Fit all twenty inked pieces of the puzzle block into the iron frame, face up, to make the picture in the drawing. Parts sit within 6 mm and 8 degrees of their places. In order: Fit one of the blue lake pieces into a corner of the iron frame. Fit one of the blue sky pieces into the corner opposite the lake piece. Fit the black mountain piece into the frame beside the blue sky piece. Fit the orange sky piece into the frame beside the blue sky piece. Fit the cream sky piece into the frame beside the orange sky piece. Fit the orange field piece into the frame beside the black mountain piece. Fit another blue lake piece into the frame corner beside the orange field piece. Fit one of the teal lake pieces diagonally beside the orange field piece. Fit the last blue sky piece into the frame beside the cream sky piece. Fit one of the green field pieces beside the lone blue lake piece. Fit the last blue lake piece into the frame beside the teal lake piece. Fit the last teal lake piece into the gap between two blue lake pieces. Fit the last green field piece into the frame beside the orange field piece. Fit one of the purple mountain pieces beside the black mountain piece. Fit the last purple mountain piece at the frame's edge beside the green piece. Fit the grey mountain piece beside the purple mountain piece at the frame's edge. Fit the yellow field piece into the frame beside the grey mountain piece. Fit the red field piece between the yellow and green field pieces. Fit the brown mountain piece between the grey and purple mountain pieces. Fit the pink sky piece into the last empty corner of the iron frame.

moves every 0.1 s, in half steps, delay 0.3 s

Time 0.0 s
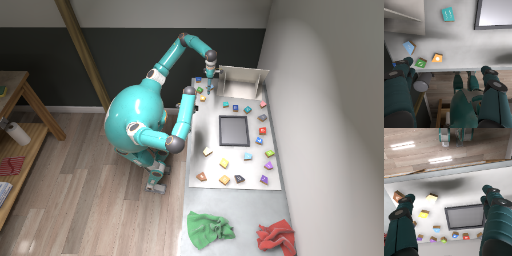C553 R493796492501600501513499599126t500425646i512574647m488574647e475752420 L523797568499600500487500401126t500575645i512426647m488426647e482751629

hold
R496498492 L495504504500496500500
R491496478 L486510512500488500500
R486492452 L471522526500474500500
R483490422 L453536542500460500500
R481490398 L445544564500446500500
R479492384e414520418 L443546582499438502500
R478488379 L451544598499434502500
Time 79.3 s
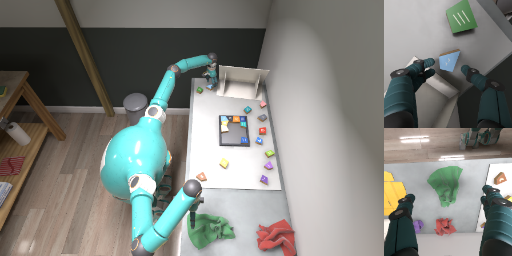C553 R496785353500600501504499600126t500425646i512574647m488574647e449762307 L528834610499600500447500585051t500534645i512467647m488467647e465771572

L500526500t500496500i500504500m500504500
L500520500t500488500i500512500m500512500
L500514500t500496499i500504499m500504499
L500508500t500498500i500502500m500502500
Lt500499500i500501500m500502500
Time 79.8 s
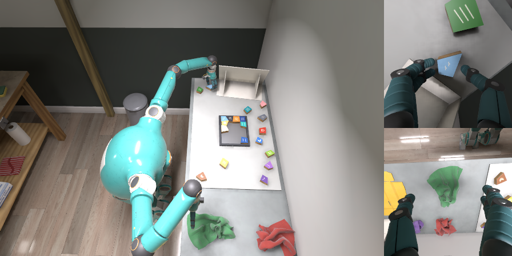C553 R496785353500600501504499600126t500425646i512574647m488574647e449762307 L528841611499600500447500585039t500528645i512472647m488472647e465773573

Lt500491498i500507499m500507499
Lt500484496i500513497m500513497
Lt500480494i500516496m500515496
hold
Lt500481494i500516496m500514496
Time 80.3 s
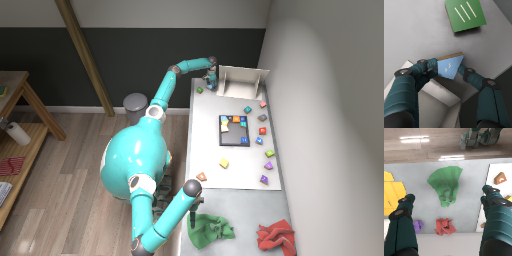C553 R496785353500600501504499600126t500425646i512574647m488574647e449762307 L528842611499600500447500585034t500525645i512474646m488475646e466773573

hold
Li500516495
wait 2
L500484500
L498468496500502500500
L484458475498514499500
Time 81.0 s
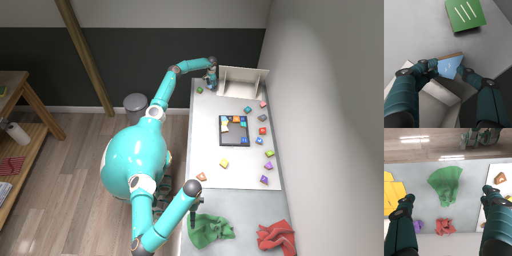C553 R496785353500600501504499600126t500425646i512574647m488574647e449762307 L528842611499600500447500585033t500525645i512474646m488476646e465773573

L470456447498528499500
L461458418500544500500
L462464397500556500500
L468474386499562502500e437520510
L473484380499564502500
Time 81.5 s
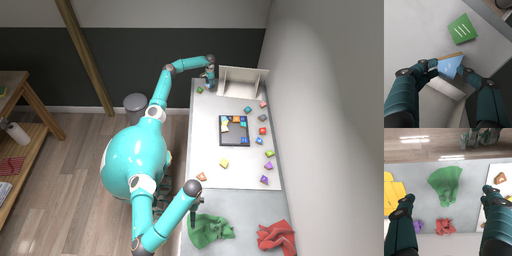C553 R496785353500600501504499600126t500425646i512574647m488574647e449762307 L522830597500600500471500596033t500525645i512474646m488476646e452772576

L480492377497564500500
L484498375496564502500
L495500374498564503500
L506500372499564502500
L519500374499564502500
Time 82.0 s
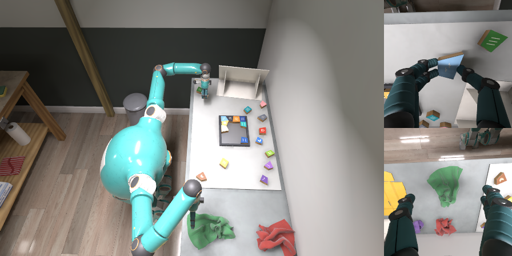C553 R496785353500600501504499600126t500425646i512574647m488574647e449762307 L515827565500600500529500596033t500525645i512474646m488476646e441775578

L532500381499564502500
L545502386497564500500
L558504389497564500500e599462464
L566506392500562500500e606458452
L568504399501562498500e603462442
